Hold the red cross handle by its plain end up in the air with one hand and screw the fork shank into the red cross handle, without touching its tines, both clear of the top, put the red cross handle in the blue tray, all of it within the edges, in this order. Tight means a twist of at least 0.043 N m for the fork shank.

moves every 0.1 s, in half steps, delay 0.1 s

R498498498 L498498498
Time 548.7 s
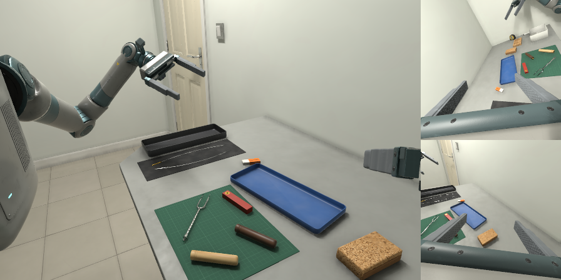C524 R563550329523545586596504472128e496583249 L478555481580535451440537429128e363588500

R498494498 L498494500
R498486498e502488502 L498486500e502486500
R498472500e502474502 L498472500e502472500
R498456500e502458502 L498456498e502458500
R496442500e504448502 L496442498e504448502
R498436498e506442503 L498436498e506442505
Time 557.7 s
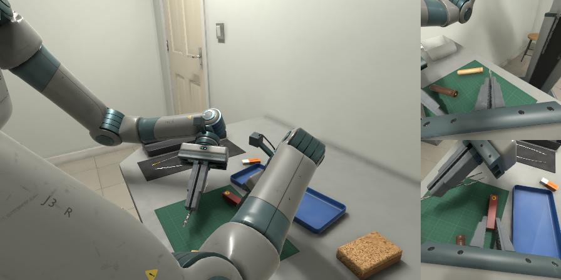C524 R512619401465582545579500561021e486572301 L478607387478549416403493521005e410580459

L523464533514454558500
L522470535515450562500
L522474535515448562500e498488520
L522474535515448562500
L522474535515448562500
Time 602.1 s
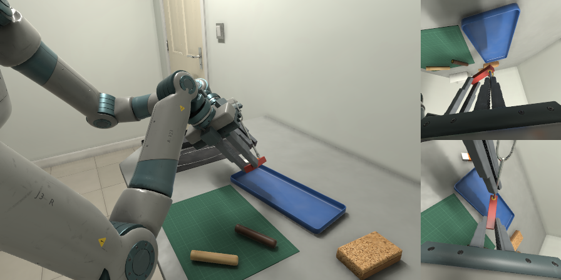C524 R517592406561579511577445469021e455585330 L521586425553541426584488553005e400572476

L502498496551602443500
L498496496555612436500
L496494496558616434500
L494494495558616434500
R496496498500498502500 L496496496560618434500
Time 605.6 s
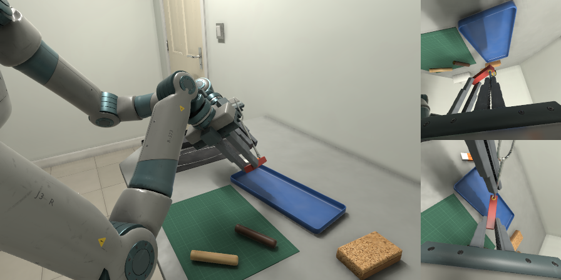C524 R518592406561579511577445469021e455585330 L521587425548541423587483545005e403571476

L500496496555610438500
L496496496558614434500
L497496494558616434500
L496496496558616434500
L496496496558618434500e600420469
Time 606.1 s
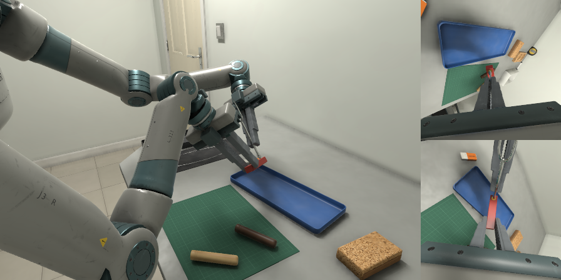C524 R518592406561579511577444469021e455585330 L522587425504562422569442457005e432554475

L498498498558616434500
L496498498558618434500
L498498498558618434500
L498498498558618434500
L498498498555616436500
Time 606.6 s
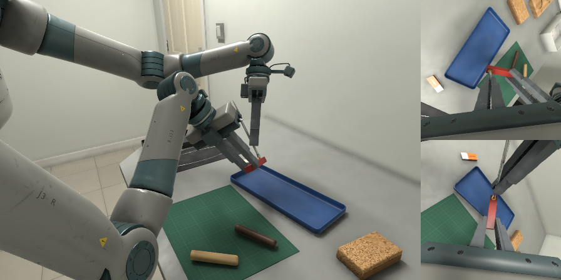C524 R518592406560579511578445469021e455585330 L522587425490592463477462410005e447539472

L498498496539580456512
L498498498502506496500
L498498498468436537500
L500498498447396559500e505528474
L498498496442386566500
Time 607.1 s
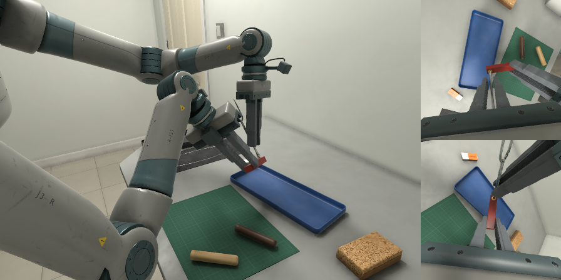C524 R518592406560579511578445469021e455585330 L522586425494596474457474414017e448536473

L498498496442384566500
L496498496443384564500
L498498498445382564500
L498498500445384564500
L498496500442384566500e396588517
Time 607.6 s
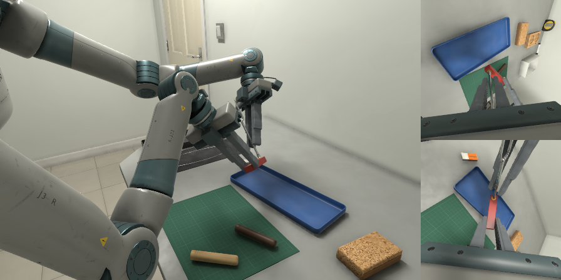C524 R518592406560579511578445469021e455585330 L522587425496570429552441439017e441546473

L498498498443384564500
L498498498442382566500
L498498498445388562500
L498496498447396557500e368572495
L498496496454408549484
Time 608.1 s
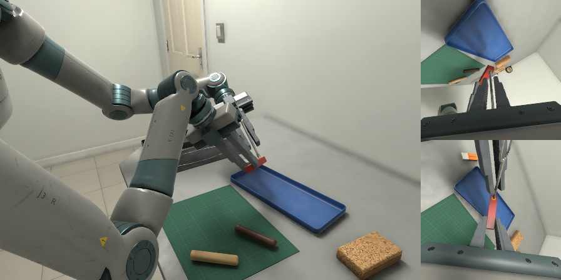C524 R518592406560579511578445469021e455585330 L522587425538545419592471528017e414565477

L498494496477456522500
L500496498507516491500
L500498498532568463500
L502498496546596447500
R500498496500500500500 L500496496553610437500
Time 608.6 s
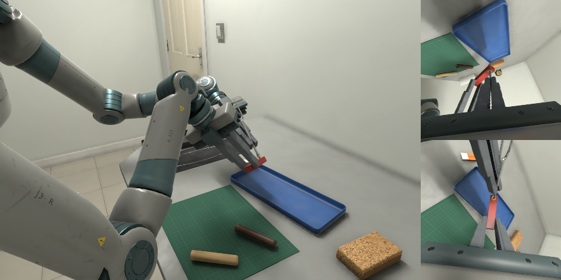C524 R518592406561579511577445469021e455585330 L522587425542543420591475534004e406569476

R498496496 L498494496556616434500
L496494496558616434500e639408477
R496496498500498502500 L494494497558616434500
L496496498558616434500
L496496498558616434500
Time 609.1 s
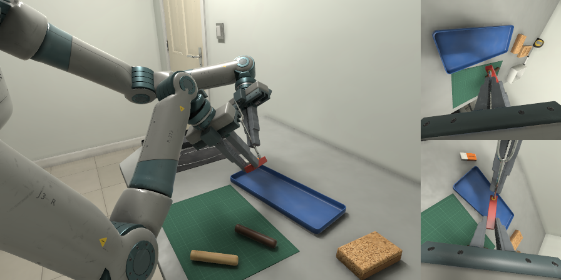C524 R518592406561578511577444469021e455585330 L522587425498567426558440444005e436551474

R498498498500498502500 L498498498558616434500
L498498498558616434500
L498498498557616436500
L498496498555616436500
L498496498544594449511e499486512
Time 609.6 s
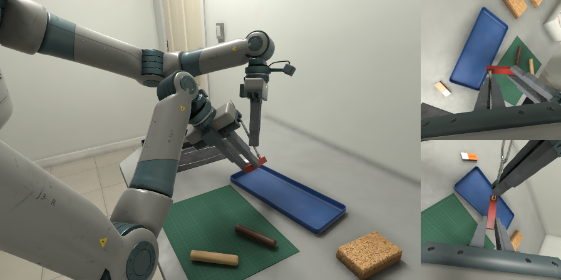C524 R518592406560579511578445469021e455585330 L522587425492595471463470412005e448538472

L498496498509524489500
L498498498475450529500
L500500498449400557500
L500500498443386564500
L498496496443382564500
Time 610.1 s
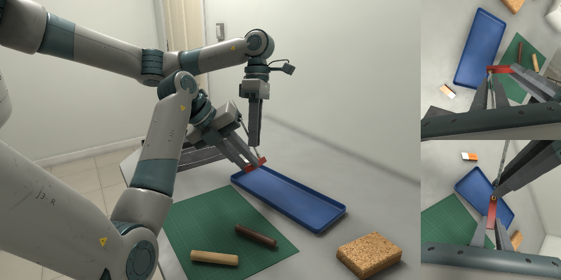C524 R518592406560579511578445470021e455585330 L522587425490593466471464411016e448537472

L496496496443384564500
L496496498443384564500
R498498498 L498498498442384566500
L498498498442384566500e400588515
L498498498442384566500
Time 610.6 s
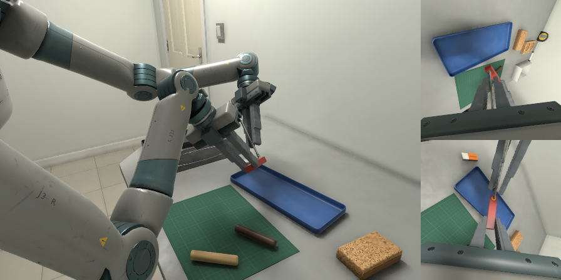C524 R518592406560579511578445470021e455585330 L522587425501565424564441451016e438548474

L498498498443384564500
L498498500445386562500
L498496498447394559500e365576497
L498496498452402553484
L498496496471446529500
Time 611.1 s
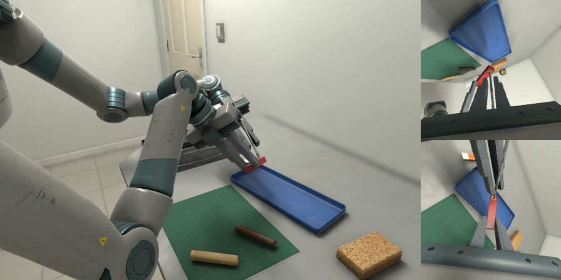C524 R518592406560579511578445470021e455585330 L522587425545543422589479540016e409567477

L500496496500506496500
R500498498502502498500 L500496496528560467500
L502498496544592449500
L500498496553606439500
L498496496555614436500
